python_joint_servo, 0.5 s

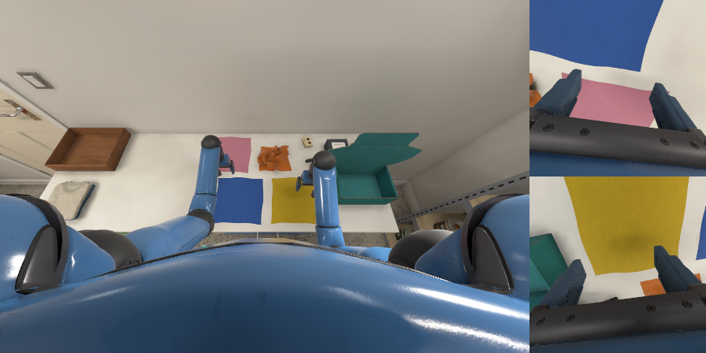R joints -2 -1 114 0 -113 2, 414 -204 178, 0 0 -100, 0 100 0, 94. L joints 0 16 81 0 -97 0, 534 214 117, 0 0 -100, 0 100 0, 94. Torso joints 830. Base. Head 0 63. Camera 92 -5 916, 46 0 -89, 0 -100 0
right.servo_j([-0.043, -0.025, 1.998, 0.000, -1.974, 0.043])
right.gripper.move(0.094)
left.servo_j([0.001, 0.279, 1.418, 0.000, -1.697, -0.001])
left.gripper.move(0.094)
torso.move(0.830)
base.move(0.000, 0.000, 0.000)
head.move(0.000, 1.098)

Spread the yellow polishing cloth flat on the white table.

right.servo_j([-0.013, -0.035, 1.972, 0.001, -1.937, -0.143])
right.gripper.move(0.087)
left.servo_j([-0.067, 0.246, 1.452, -0.001, -1.698, -0.094])
left.gripper.move(0.087)
